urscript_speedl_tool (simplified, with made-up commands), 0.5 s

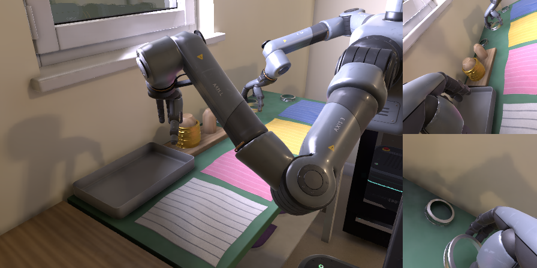R 198 493 1298, -1 100 2, -62 -2 78, 66, tips 17 5 124, 27 87 125, 6 88 124, -13 42 57. L -75 339 747, 0 100 1, 5 1 -100, 96, tips 17 13 122, 29 -106 123, 6 -107 125, -18 -107 121. Base. Camera 1344, -1 43 90, 100 3 0

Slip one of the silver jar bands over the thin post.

right: speedl(in_tool([0.152, 0.000, -0.114, 0.00, 0.00, -0.12]), a=5)
right: rq_move(120)
right: set_thumb([0.000, 0.000, 0.000])
right: set_index([0.000, 0.000, 0.000])
right: set_middle([0.000, 0.000, 0.000])
right: set_ring([0.000, 0.000, 0.000])
left: speedl(in_tool([0.000, 0.000, 0.000, 0.00, 0.00, 0.00]), a=5)
left: rq_move(0)
left: set_thumb([0.000, 0.000, 0.000])
left: set_index([0.000, 0.000, 0.000])
left: set_middle([0.000, 0.000, 0.000])
left: set_ring([0.000, 0.000, 0.000])
set_base([0.000, 0.000, 0.000])
